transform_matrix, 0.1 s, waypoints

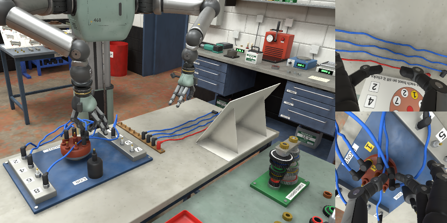R 479 -253 138, -5 4 -100, 59 81 0, 13, tips 0 -16 144, 23 77 145, 0 15 146, -23 81 144. L 449 268 147, 1 -1 -100, -31 95 -1, 31, tips 0 25 129, 23 -100 131, 0 -23 131, -23 -102 129. Base. Camera 1455 -568 672, -74 53 -41, 56 82 6
right matrix: -0.806 0.590 -0.053 0.479 0.589 0.808 0.037 -0.253 0.065 -0.001 -0.998 0.138; gripper: 0.013; thumb: 0.000 -0.016 0.144; index: 0.023 0.077 0.145; middle: 0.000 0.015 0.146; ring: -0.023 0.081 0.144
left matrix: -0.949 -0.315 0.007 0.449 -0.315 0.949 -0.009 0.268 -0.004 -0.010 -1.000 0.147; gripper: 0.031; thumb: 0.000 0.025 0.129; index: 0.023 -0.100 0.131; middle: 0.000 -0.023 0.131; ring: -0.023 -0.102 0.129
base: 0.000 0.000 0.000

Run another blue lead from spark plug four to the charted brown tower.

right matrix: -0.884 0.466 -0.051 0.482 0.464 0.885 0.039 -0.231 0.063 0.010 -0.998 0.168; gripper: 0.021; thumb: 0.000 -0.022 0.144; index: 0.023 0.086 0.140; middle: 0.000 0.020 0.146; ring: -0.023 0.089 0.140
left matrix: -0.963 -0.269 0.015 0.438 -0.269 0.963 -0.009 0.323 -0.012 -0.013 -1.000 0.127; thumb: 0.000 0.026 0.129; index: 0.023 -0.104 0.128; middle: 0.000 -0.024 0.131; ring: -0.023 -0.102 0.130
base: -0.001 0.000 0.001
